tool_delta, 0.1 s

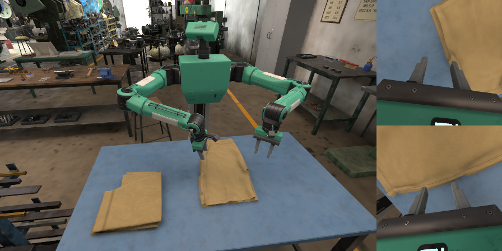R 72 637 734, 22 96 16, -33 22 -92, 47. L 340 582 667, -10 99 -11, -85 -3 52, 46. Base. Camera 1564, -1 54 84, 100 1 0

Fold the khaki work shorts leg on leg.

R513528497496498486500 L514501510496500520500 B500500500
